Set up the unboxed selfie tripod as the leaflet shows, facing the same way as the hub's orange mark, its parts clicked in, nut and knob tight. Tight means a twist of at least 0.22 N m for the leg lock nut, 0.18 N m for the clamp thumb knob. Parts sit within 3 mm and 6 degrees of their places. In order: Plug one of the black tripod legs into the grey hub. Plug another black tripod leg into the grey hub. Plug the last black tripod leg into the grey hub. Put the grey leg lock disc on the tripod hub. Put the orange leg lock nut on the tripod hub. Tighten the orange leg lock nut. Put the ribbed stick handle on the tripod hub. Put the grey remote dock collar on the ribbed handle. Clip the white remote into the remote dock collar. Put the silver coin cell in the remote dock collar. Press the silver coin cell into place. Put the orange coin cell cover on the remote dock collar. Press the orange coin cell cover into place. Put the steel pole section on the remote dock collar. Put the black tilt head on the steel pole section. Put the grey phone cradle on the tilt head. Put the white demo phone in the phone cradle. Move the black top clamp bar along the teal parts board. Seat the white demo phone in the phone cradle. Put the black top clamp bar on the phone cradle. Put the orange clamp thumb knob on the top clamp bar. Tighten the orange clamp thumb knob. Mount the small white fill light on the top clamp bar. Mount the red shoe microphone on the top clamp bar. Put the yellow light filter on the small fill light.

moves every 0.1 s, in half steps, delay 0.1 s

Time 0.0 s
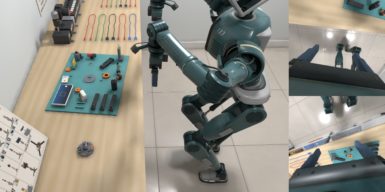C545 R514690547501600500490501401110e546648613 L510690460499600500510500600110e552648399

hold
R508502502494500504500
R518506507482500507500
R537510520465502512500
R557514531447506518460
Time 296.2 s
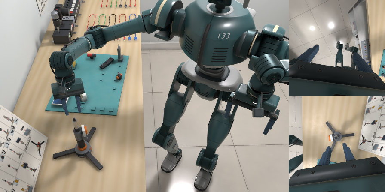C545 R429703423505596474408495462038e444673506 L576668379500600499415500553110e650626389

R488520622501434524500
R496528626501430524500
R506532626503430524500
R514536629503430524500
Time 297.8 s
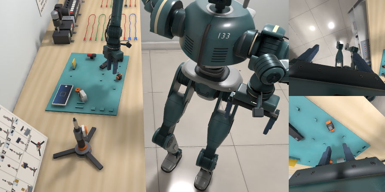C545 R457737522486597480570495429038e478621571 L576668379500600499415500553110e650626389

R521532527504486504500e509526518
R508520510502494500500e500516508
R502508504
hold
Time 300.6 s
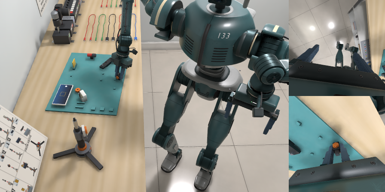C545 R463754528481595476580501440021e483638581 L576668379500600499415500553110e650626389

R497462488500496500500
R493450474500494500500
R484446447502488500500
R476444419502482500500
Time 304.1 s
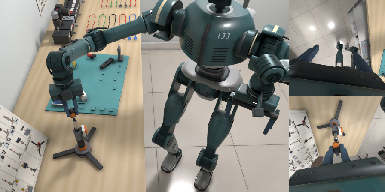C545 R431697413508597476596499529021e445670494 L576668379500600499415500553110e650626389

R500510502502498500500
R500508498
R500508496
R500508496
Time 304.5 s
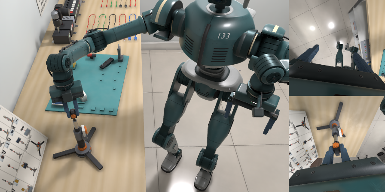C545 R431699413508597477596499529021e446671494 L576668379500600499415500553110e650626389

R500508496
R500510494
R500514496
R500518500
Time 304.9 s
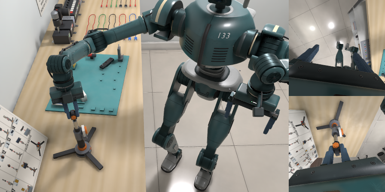C545 R431700413508597477596499529021e446671493 L576668379500600499415500553110e650626389

R500522502
R500526500502500500500
R500530500
R498502498502500500500
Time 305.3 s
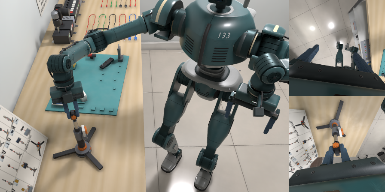C545 R431700413508597476596500529021e446671494 L576668379500600499415500553110e650626389

hold
hold
hold
hold
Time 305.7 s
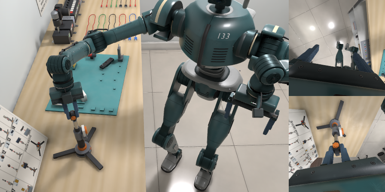C545 R431700412508597477596500530021e446671493 L576668379500600499415500553110e650626389

hold
R500502502
R500504502
R500506502502500500500
hold
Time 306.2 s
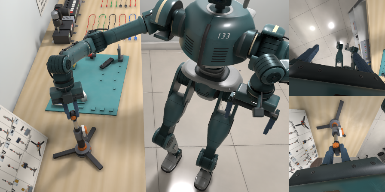C545 R431700412508597476596500529021e446671494 L576668379500600499415500553110e650626389

R500508502
hold
R500510502
hold
R498510502
R500508504
hold
R502510502
R502510500
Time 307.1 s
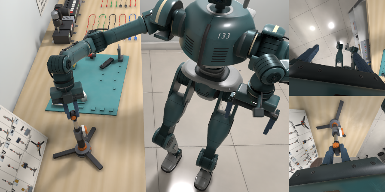C545 R431700412507597476596500529021e446671494 L576668379500600499415500553110e650626389

R500510500
R498508500
hold
R500510502
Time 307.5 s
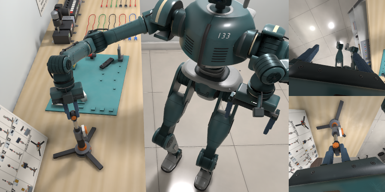C545 R431700412508597477596500529021e446671493 L576668379500600499415500553110e650626389

hold
hold
hold
R498510500
R494510500
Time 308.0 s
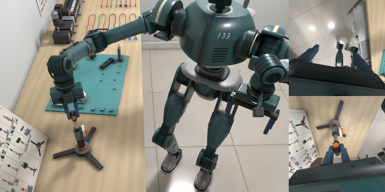C545 R431700412507597476596500529021e446671493 L576668379500600499415500553110e650626389

R494508502
R500504502
R502506502
hold
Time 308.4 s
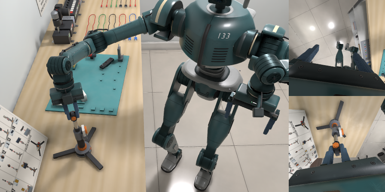C545 R431701412508597477596499530021e446672493 L576668379500600499415500553110e650626389

R500510502500500498500
R500512500
R500514500
R500514500
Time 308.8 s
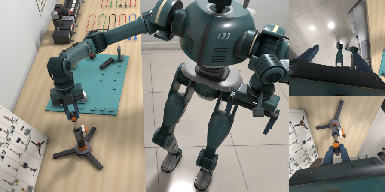C545 R431701412508597476596499529021e446672494 L576668379500600499415500553110e650626389

R500518502
R500520502
R500522500
R500524500502500500500
R500526502
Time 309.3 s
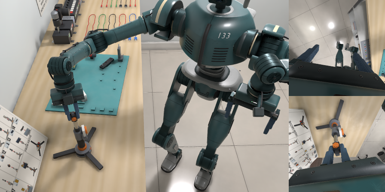C545 R431702412508597475596500529021e446672494 L576668379500600499415500553110e650626389

R500526502
R500526500
R500528500502500498500
hold
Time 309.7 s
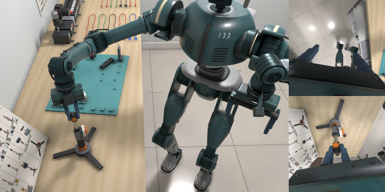C545 R431703412508596475596500529021e446673495 L576668379500600499415500553110e650626389

R500524500
R500524500
R500526500
R500526500502500498500
R498502498500500500500
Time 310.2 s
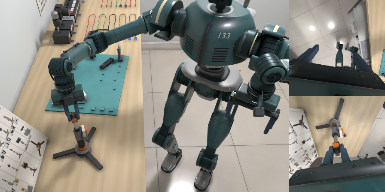C545 R431703412508596474596500529021e446673495 L576668379500600499415500553110e650626389

hold
hold
hold
hold
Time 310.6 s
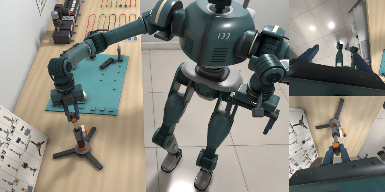C545 R431703412508596474596500529021e446673495 L576668379500600499415500553110e650626389

R498504498500500500513
hold
hold
hold
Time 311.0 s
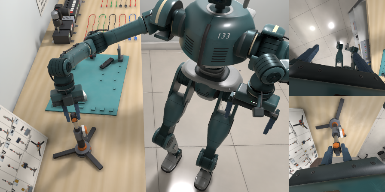C545 R431704412508596474596500529032e446673495 L576668379500600499415500553110e650626389

R500496502
R500488504
R498478506
R498462510
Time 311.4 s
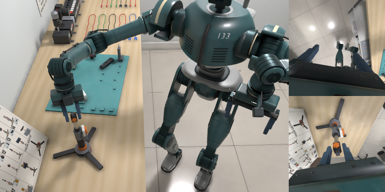C545 R431703412508596474596500529034e446673495 L576668379500600499415501553110e650626389

R499452520502498504500
R510456539503494512500
R519468559505492522500
R528494585509488530500
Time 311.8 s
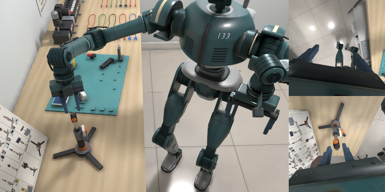C545 R431694417505597475595504531034e444670498 L576668379500600499415500553110e650626389

R533520606510486535500
R529542617509488530500
R521554619505494524500
R517562621503496518500
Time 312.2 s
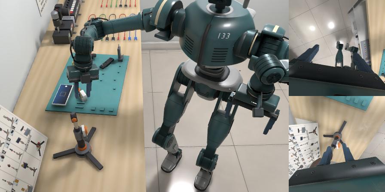C545 R437696438483597480589523540034e443670519 L576668379500600499415500553110e650626389

R513564621503498514500
R511564621502500508500
R509562619500502506500
R508562623500504504500e566388595
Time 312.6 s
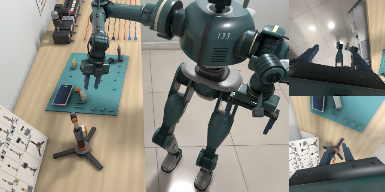C545 R440711466472594481585533541034e452650554 L576668379500600499415500553110e650626389

R509558621498506500500
R508556623496508498500
R510552625498510496500
R512548627496510494500
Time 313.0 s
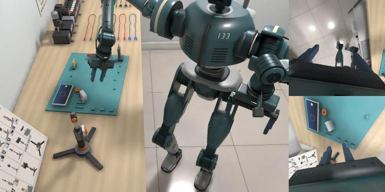C545 R442724493470594481587535536034e467630566 L576668379500600499415500553110e650626389

R512542627496512492500e563446529
R516534627494514490500e557452521
R522528629495516488500e546448502
R526520631495518484500
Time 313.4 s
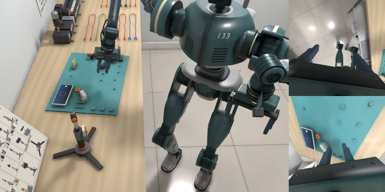C545 R444731516474594480591531528034e477621571 L576668379500600499415500553110e650626389

R528508627495520482500
R529492617495522482500e462438412
R531482608493522482500e454460414
R539470604493522480500e454478422
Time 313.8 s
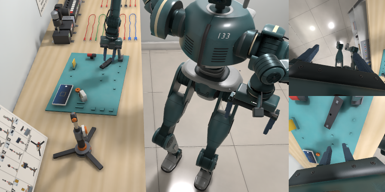C545 R450733544482596479597521513034e476607559 L576668379500600499415500553110e650626389

R543458606493524476500e459492438
R542460594493522478500e468506462
R535474572493518482500e475516487
R522490543495512488500
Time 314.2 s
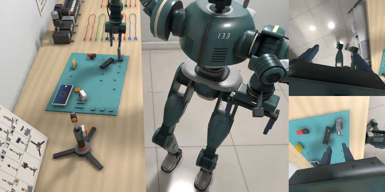C545 R458725566493597477600506495034e468605546 L576668379500600499415500553110e650626389

R511504521498506494500
R504508506
R500504502
hold
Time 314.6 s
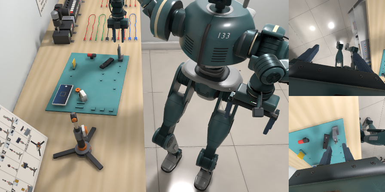C545 R461724572498597475599500490034e466608547 L576668379500600499415500553110e650626389

hold
hold
R500508500
R500518500
R498532500
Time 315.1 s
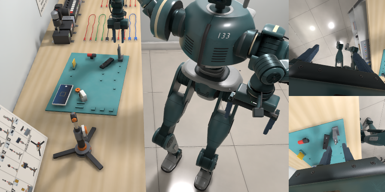C545 R461726572498597475599500490034e465608547 L576668379500600499415500553110e650626389

R498542500
R498548498498500502500
R498546498
R498538498
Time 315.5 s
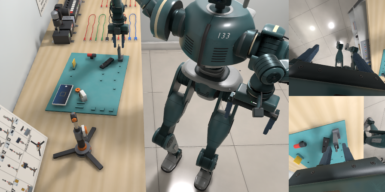C545 R461735572497596474599500490034e464614552 L576668379500600499415500553110e650626389

R500530500
R500520502
R500512500
hold
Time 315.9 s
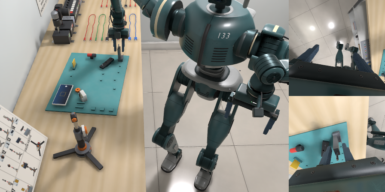C545 R461741572497596474599501490034e462619555 L576668379500600499415500553110e650626389

hold
R500500500500500500466
hold
hold
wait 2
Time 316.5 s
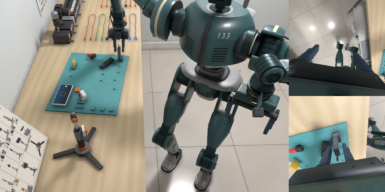C545 R461741572497596474599501490031e462620555 L576668379500600499415500553110e650626389

hold
hold
hold
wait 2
R500490500
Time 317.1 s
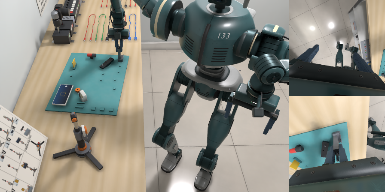C545 R461741572497596474599501490013e462620555 L576668379500600499415500553110e650626389

R498478498
R494460490500498500500
R487448475
R470440451500496500500
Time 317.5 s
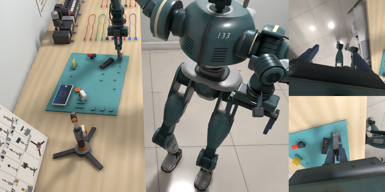C545 R459733569497596474600501491013e464613551 L576668379500600499415501553110e650626389

R457440426500496500500
R448442406500494500500
R445442395500492500500
R445442391500492500500
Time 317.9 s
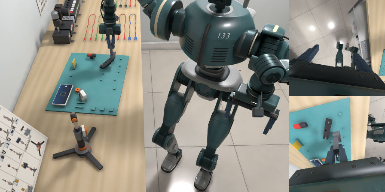C545 R451722553498597474600500494013e465604539 L576668379500600499415501553110e650626389

R449446392498494500500
R462458410498494500500e542464494
R471470433e561470569
R474474449498496504500e554486585
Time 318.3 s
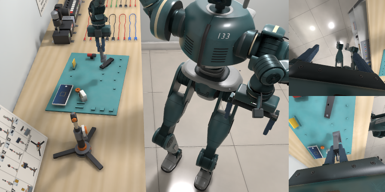C545 R442712532501597475600499500013e471594526 L576668379500600499415501553110e650626389

R474474451e535496558
R471468433500496500500e522498535
R466458406500494500500e511498515
R465450388498492500500e500498494
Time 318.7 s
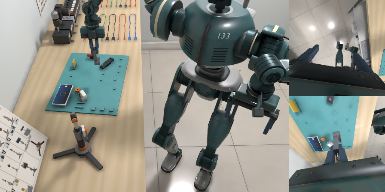C545 R435704516501597475600500504013e479592539 L576668379500600499415501553110e650626389

R463448378498492500500e491498480
R468450376498494500500e481502471
R474452377498492500500e475508479
R478452375498492500500e467520486
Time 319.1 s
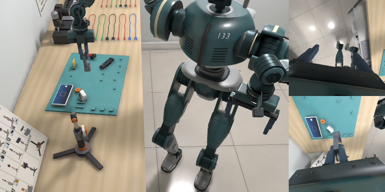C545 R429694490502597475599500510013e476592533 L576668379500600499415501553110e650626389

R482454373498492500500e458528488
R486456371498492500500e451534480
R490456369498492500500e445540469
R494458370498492500500e446542457
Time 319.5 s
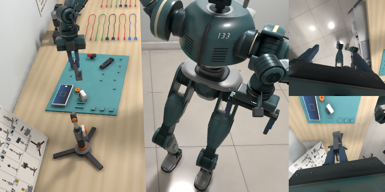C545 R426684463504597476599500517013e466599528 L576668379500600499415501553110e650626389

R498458372498492500500e448542446
R502460370498492500500e455538430
R508464370498490500500e466534414
R514468370498490500500e474538409
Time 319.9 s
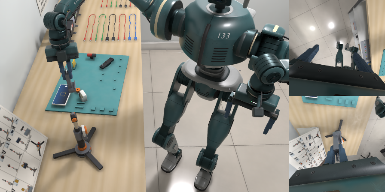C545 R426677439506597476598500522013e459605518 L576668379500600499415501553110e650626389

R518474379498492500500e482538407
R517488399498492500500e490536417
R513506429e495528440
R508518460
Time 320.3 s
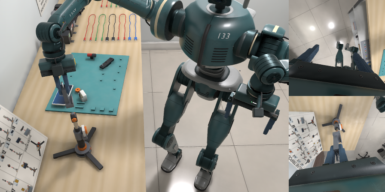C545 R429673415508597476596499528013e455613499 L576668379500600499415501553110e650626389

R503518484498498500500
R502514496
hold
R500502500
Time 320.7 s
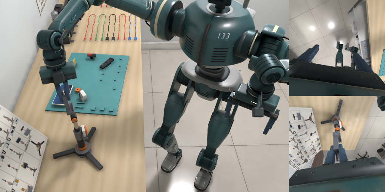C545 R430676412508597476596499529013e454615494 L576668379500600499415501553110e650626389

hold
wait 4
R502502502
R504506504
R504508504502502500500
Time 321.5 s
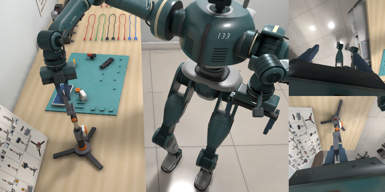C545 R430677412508597476596500529013e454615495 L576668379500600499415500553110e650626389

R504508504
R504510500
R502510496
R502510494
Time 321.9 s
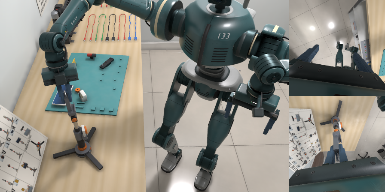C545 R431679412507597476596499528013e454615495 L576668379500600499415500553110e650626389

R502510494
R500510498
R500510502
R500510502
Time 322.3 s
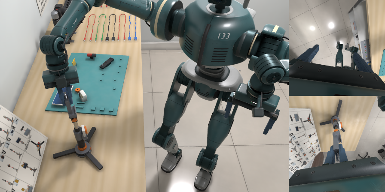C545 R431681412507597477596499528013e454616494 L576668379500600499415500553110e650626389

R500510502
R500510502
R500510500
R500510500
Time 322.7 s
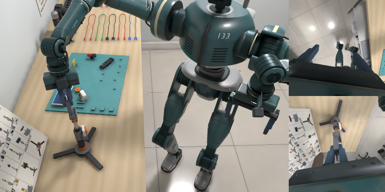C545 R431683412507597476596500528013e454617494 L576668379500600499415500553110e650626389

R500514500
R500518500
R500522500
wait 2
R500524502
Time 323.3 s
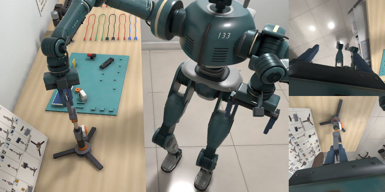C545 R431683412507597476596500528013e454617494 L576668379500600499415500553110e650626389

R500526500
R500530500
R500534500
R500538500
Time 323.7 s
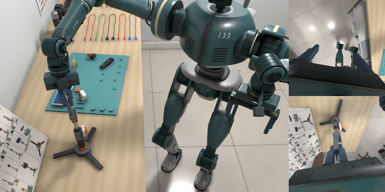C545 R431683412507597476596500528013e454617494 L576668379500600499415500553110e650626389

R500542502
R500544502
hold
hold
R496504496500500500500
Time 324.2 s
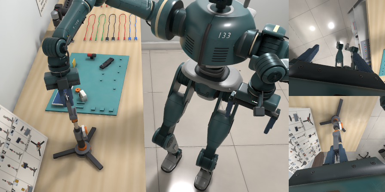C545 R431683412506597475596501528013e454617494 L577668380500600499415500553110e650626389

hold
hold
hold
hold
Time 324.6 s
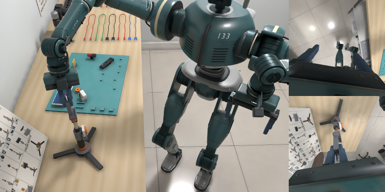C545 R431683412507597476596500528013e454617494 L576668379500600499415500553110e650626389

hold
R500500500500500500500
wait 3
R498500498500500500513
hold
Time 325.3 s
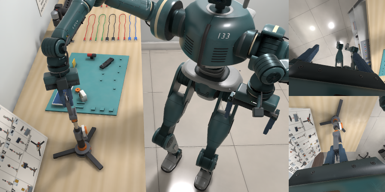C545 R431683412507597476596500528013e454616494 L576668379500600499415501553110e650626389

hold
hold
hold
R500508504
R502520508500500498500
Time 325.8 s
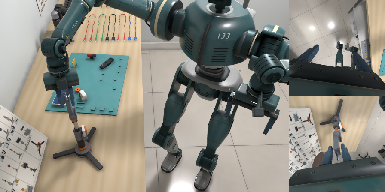C545 R431683411507597476596500528026e454616494 L576668379500600499415500553110e650626389

R500504510
R495470512500500500540
R493448520500500500540
R489450530500502500540
